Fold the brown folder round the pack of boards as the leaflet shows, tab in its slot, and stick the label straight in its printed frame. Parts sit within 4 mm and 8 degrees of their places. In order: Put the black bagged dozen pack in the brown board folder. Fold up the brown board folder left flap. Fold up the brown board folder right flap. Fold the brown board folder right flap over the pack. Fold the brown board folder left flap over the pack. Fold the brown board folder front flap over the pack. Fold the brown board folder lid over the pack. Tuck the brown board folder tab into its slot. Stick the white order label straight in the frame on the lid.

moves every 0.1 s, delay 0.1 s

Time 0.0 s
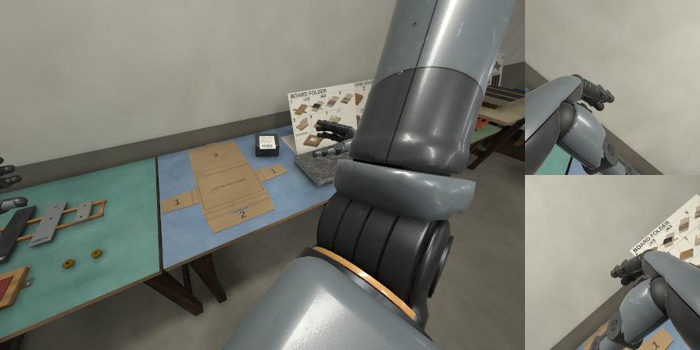C543 R540566357405514529527484595096t517487622i529606624m506607625r482607621e547488317 L392553302560508580579511440096t517513622i529394623m506393625r482393621e408605181 E453543

hold
R500497500 L500497500
R500491500e500491500 L500490500e500491500
R500483500e501482500 L500482500e500482500
R500476499e499477499 L500476499e499477500
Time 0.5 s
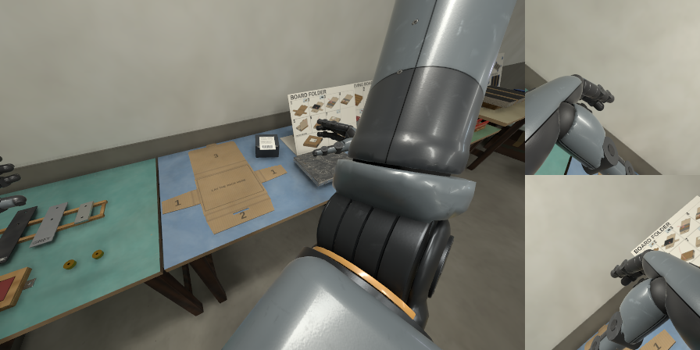C543 R540566357405514529527484595096t517487622i529606624m506607625r482607621e547489316 L392553302560508580579511440096t517513622i529394623m506393625r482393621e408606181 E453543

R501475499e496477498 L500476499e498477500
R500478500e498479499 L500478500e499479500
R499480500e500480500 L500480500e500480500
R500482500e501481501 L500481500e501481500
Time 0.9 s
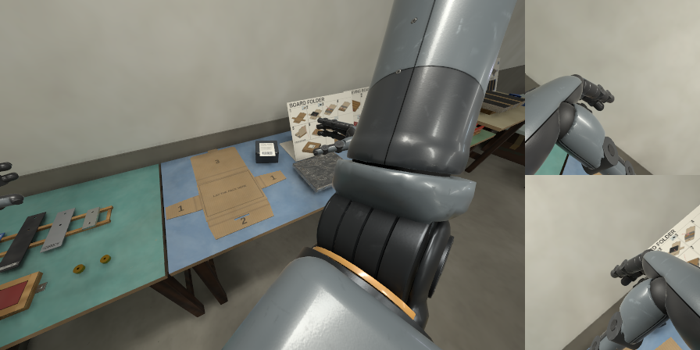C543 R540564357405514529527484595096t517487622i529606624m506607625r482607621e546488316 L392552302560508580579511440096t517513622i529394624m506393625r482393621e407605182 E453543

R501486500e505484504 L500486500e504483499
Re505492503
hold
hold
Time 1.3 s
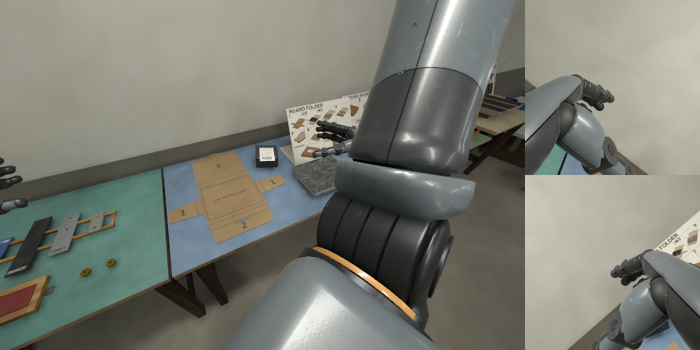C543 R540566357405514529527484595096t517487622i529606624m506607625r482607621e547488317 L392554302560508580579511440096t517513622i529394623m506393625r482393621e408605181 E453543

hold
hold
hold
L501499500 B500500496
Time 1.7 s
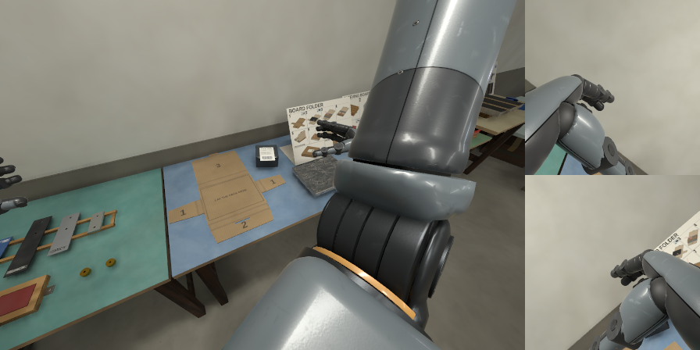C543 R540566357405514529527484595096t517487622i529606624m506607625r482607621e548488317 L392553302560508580579511440096t517513622i529394624m506393625r482393621e408605181 E453543

B500500490
B500500481
B500500474
L501499501 B500500468
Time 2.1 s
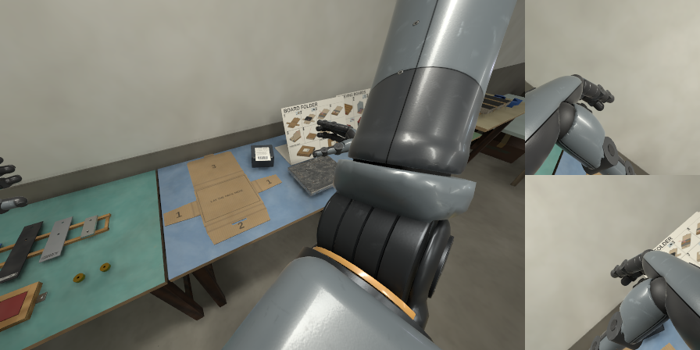C543 R540566357405514529527484595096t517487622i529606624m506607625r482607621e547488317 L392553302560508580579511440096t517513622i529394623m506393625r482393621e408604180 E453543

B500500462
R501500500 B500500456
B500500451
L501500500 B500500446
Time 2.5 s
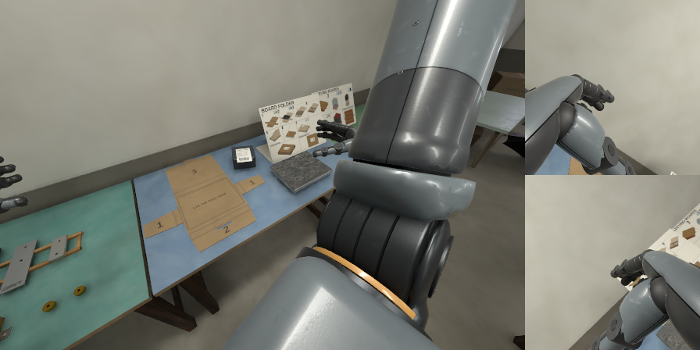C543 R540566357405514529527484595096t517487622i529606624m506607625r482607621e546488317 L392553302560508580579511440096t517513622i529394623m506393625r482393621e408604179 E453543

B500500441
B500500436
R501500499 B500500431
L501500501 B500500427
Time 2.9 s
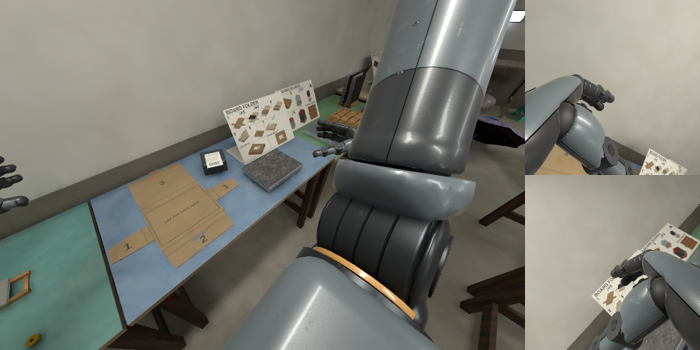C543 R540566357405514529527484595096t517487622i529606623m506607625r482607621e545488318 L392553302560508580579511440096t517513622i529394623m506393625r482393621e409604179 E453543

R501499500 B500500424
B500500422
B500500419
B500500418
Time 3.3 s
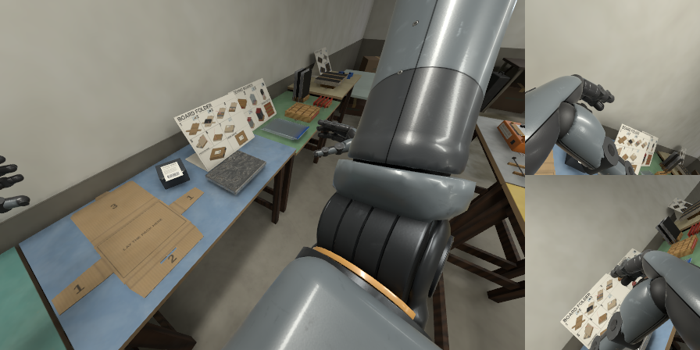C543 R540566357405514529527484595096t517487622i529606624m506607625r482607621e545488318 L392553302560508580579511440096t517513622i529394623m506393625r482393621e409604178 E453543

B500500417
B500500417
B500500417
R500500499 B500500417
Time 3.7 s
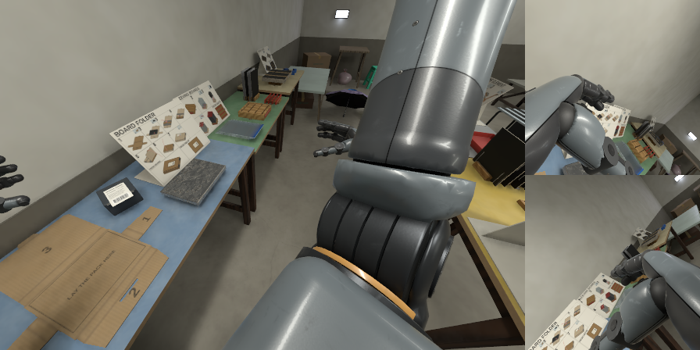C543 R540566357405514529527484595096t517487622i529606624m506607625r482607621e544488318 L392553302560508580579511440096t517513622i529394623m506393625r482393621e409604178 E453543

B500500419
B500500421
B500500423
B500500427
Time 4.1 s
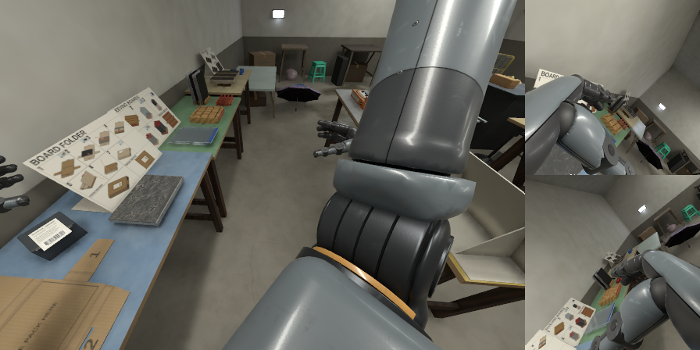C543 R540566357405514529527484595096t517487622i529606624m506607625r482607621e545488318 L392553302560508580579511440096t517513622i529394623m506393625r482393621e409604178 E453543

B500500430
B500500435
B500500439
L499500499 B500500444
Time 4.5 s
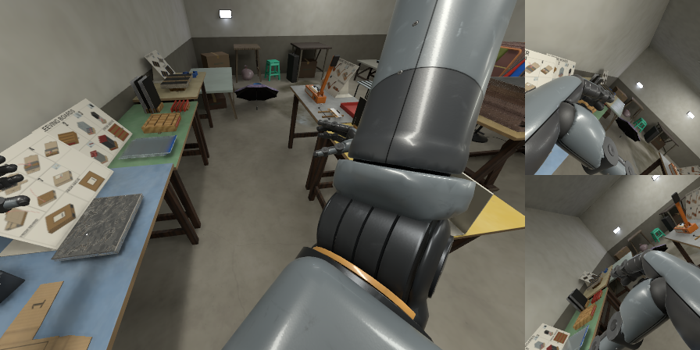C543 R540566357405514529527484595096t517487622i529606624m506607625r482607621e545488317 L392553302560508580579511440096t517513622i529394623m506393625r482393621e408604179 E453543

R499500500 B500500449
B500500456
B500500462
B500500468
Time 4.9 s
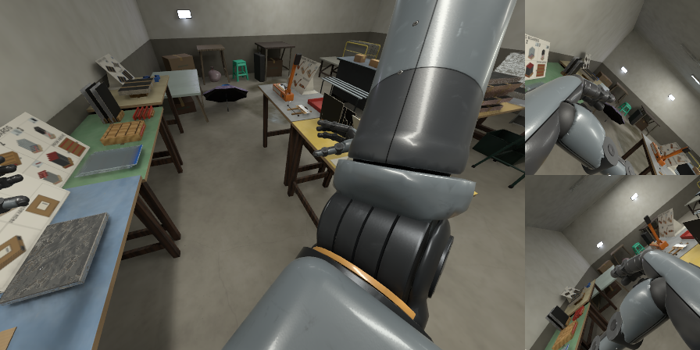C543 R540566357405514529527484595096t517487622i529606624m506607625r482607621e547488317 L392553302560508580579511440096t517513622i529394623m506393625r482393621e407604181 E453543

L499499499 B500500475
B500500481
R499499500 L500500499 B500500488
R498500500 L500500499 B500500494
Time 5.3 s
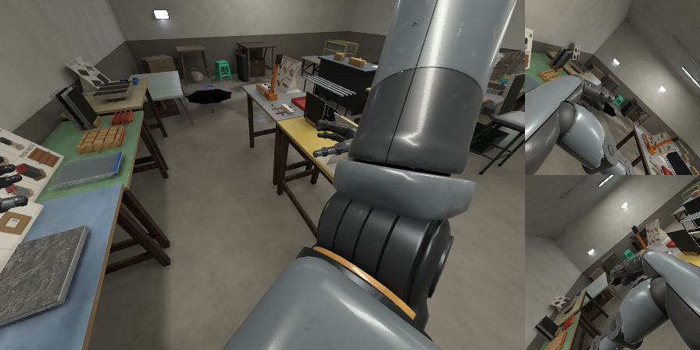C543 R540566357405514529527484595096t517487622i529606624m506607625r482607621e547488317 L392553302560508580579511440096t517513622i529394624m506393625r482393621e408604181 E453543

L499500499 B504500499
B511500501
R499500501 B520500501
B529500501
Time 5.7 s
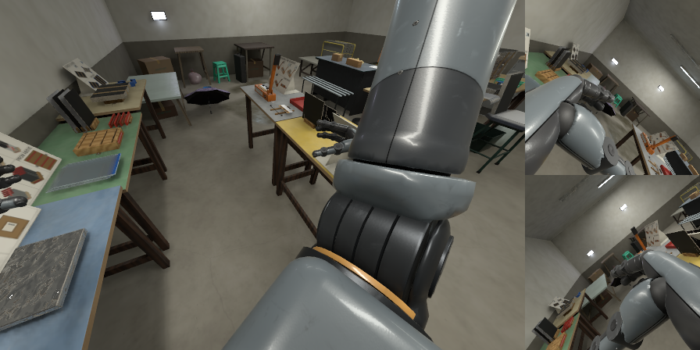C543 R539566357405514529527484595096t517487622i529606624m506607625r482607621e547488317 L392553302560508580579512440096t517513622i529394623m506393625r482393621e407605181 E453543

B538500500
B545500500
B552500500
B557500500
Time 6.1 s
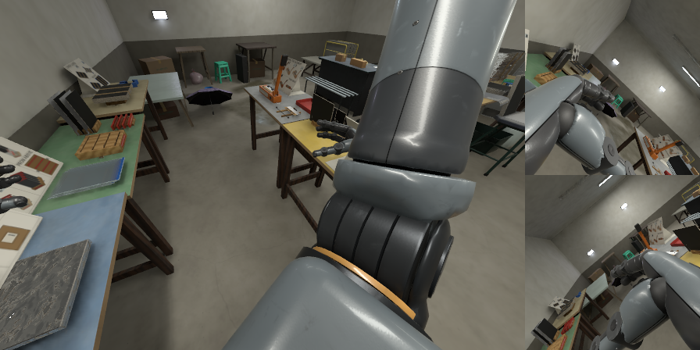C543 R540566357405514529527484595096t517487622i529606624m506607625r482607621e549488315 L392553302560508580579512440096t517513622i529394623m506393625r482393621e409604180 E453543

B562500500
B566500500
B567500500
B569500500
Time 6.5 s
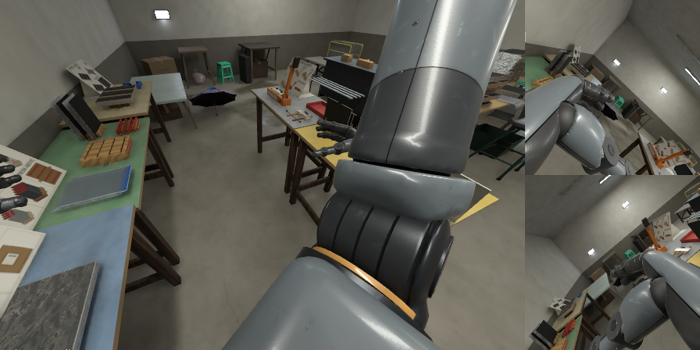C543 R540566357405514529527484595096t517487622i529606623m506607625r482607621e550488314 L392553302560508580579511440096t517513622i529394623m506393625r482393621e410604179 E453543

B567500500
B565500500
B562500500
B558500500
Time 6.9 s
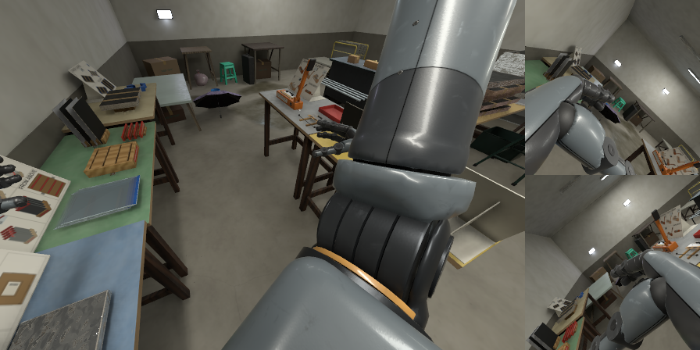C543 R540566357405514529527484595096t517487622i529606624m506607625r482607621e548488316 L392553302560508580579511440096t517513622i529394623m506393625r482393621e408604181 E453543

B553500500
B546500500
B539500500
B531500500
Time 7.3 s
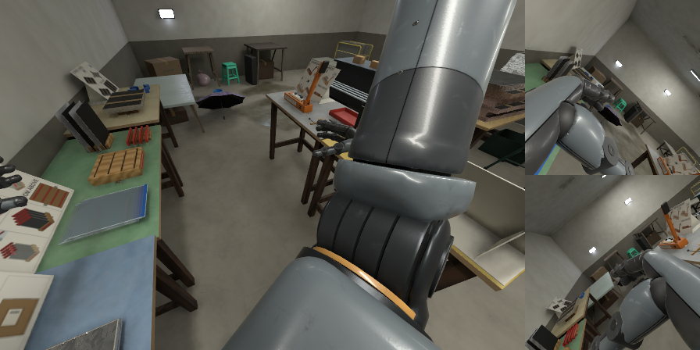C543 R540566357405514529527485595096t517487622i529606624m506607625r482607621e550488315 L392553302560508580579511440096t517513622i529394623m506393625r482393621e410604179 E453543

B522500500
B513500500
B505500501
B500500506
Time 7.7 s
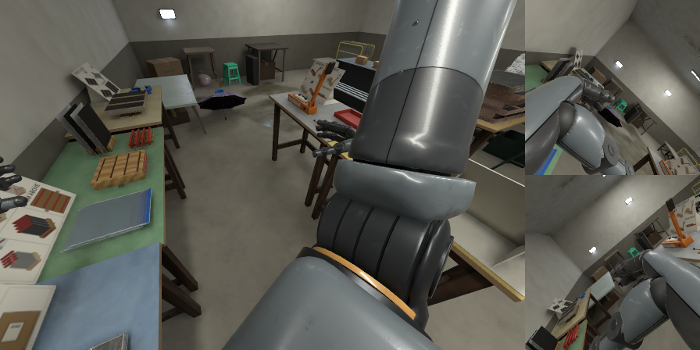C543 R540566357405514529527485595096t517487622i529606624m506607625r482607621e548488316 L392553302560508580579511440096t517513622i529394623m506393625r482393621e408604181 E453543

B499500515
B499500525
R497500501 L498501499 B500500535
B500500543
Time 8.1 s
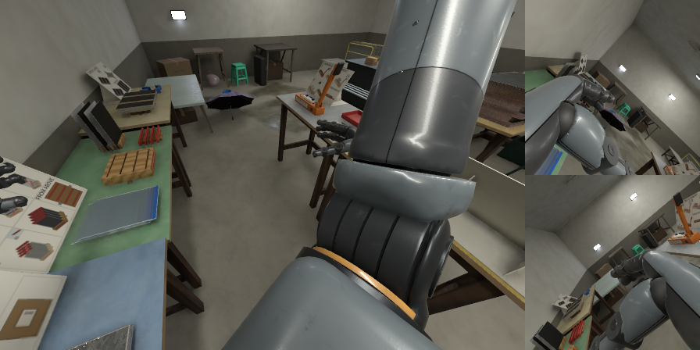C543 R540566357405514529527484595096t517487622i529606624m506607625r482607621e548488316 L392553302560508580579512440096t517513622i529394623m506393625r482393621e407604183 E453543

B500500550
B500500556
L500499499 B500500563
L499500499 B500500568
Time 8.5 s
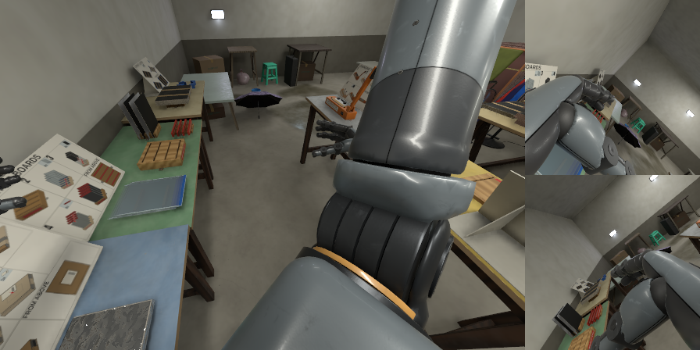C543 R539566357405514529527484595096t517487622i529606624m506607625r482607621e549488316 L392553301560508580579511440096t517513622i529394623m506393625r482393621e407604184 E453543

B500500572
R499500500 B500500576
B500500580
B500500582
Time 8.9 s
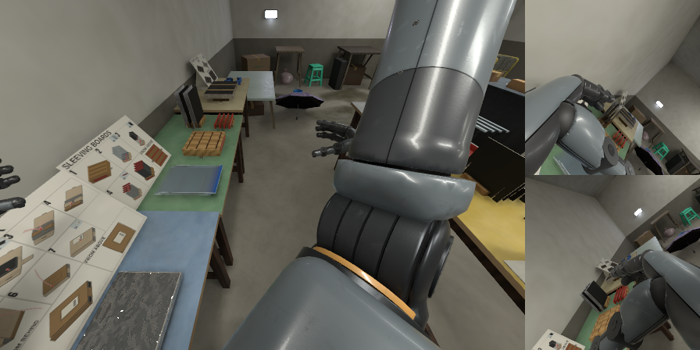C543 R539566357405514529527484595096t517487622i529606623m506607625r482607621e550488315 L391553301560508580579511440096t517513622i529394623m506393625r482393621e407604184 E453543

B500500582
B500500579
B500500577
B500500575
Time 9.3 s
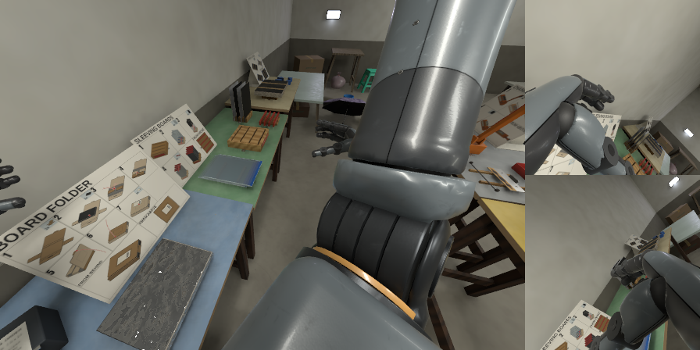C543 R539566357405514529527484595096t517487622i529606624m506607625r482607621e550488315 L391553301560508580579511440096t517513622i529394623m506393625r482393621e407604184 E453543

B500500571
B500500566
B500500560
B500500552
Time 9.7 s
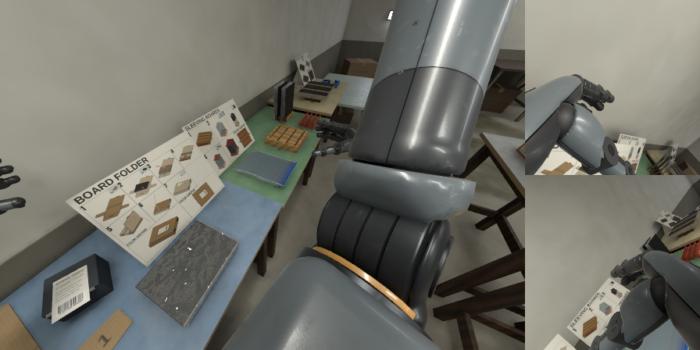C543 R539566357405514529527484595096t517487622i529606624m506607625r482607621e550488316 L391553301560508580579511440096t517513622i529394623m506393625r482393621e407604183 E453543

B500500545
L501500501 B500500536
R501499500 B500500528
B500500519
